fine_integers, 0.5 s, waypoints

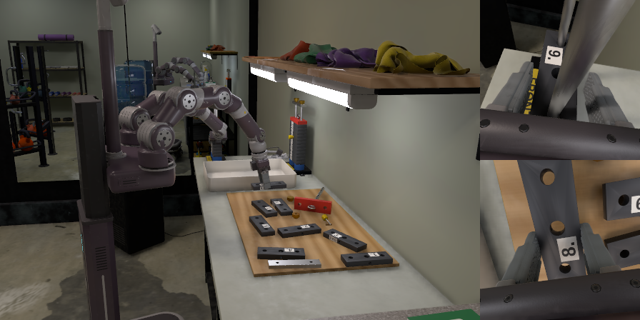R 566 -62 76, 19 -4 -98, -19 -98 0, 50. L 604 606 130, 24 83 -50, 96 -28 0, 65. Base. Camera -272 -1618 662, 40 88 -26, 91 -42 0
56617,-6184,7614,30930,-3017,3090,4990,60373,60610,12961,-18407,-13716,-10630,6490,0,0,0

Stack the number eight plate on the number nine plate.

56646,-6064,7992,30908,-3012,3185,3951,58300,54905,14429,-18462,-13705,-10585,6490,7,16,1
